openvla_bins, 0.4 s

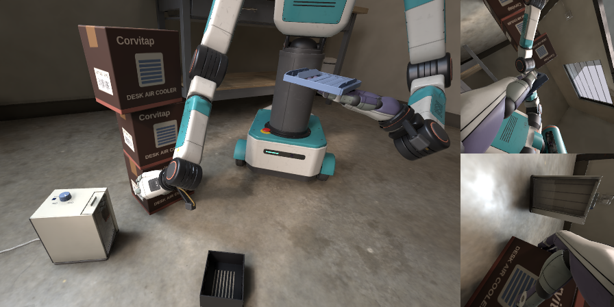R -236 117 725, -12 11 99, -95 27 -15, 93, tips 15 -10 122, 21 103 119, 4 105 123, -12 106 119, -28 102 98. L 258 -183 440, -31 -85 -43, 81 0 -58, 27, tips 55 -104 74, 27 -141 92, 5 -150 97, -18 -142 92, -40 -121 80. Camera 575, 5 -87 -49

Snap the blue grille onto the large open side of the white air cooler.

128 128 128 128 128 128 255 129 108 117 128 148 114 129 151 114 128 148 116 126 141 117 128 128 128 128 128 128 73 128 128 128 128 128 128 128 128 128 128 128 128 128 128 128
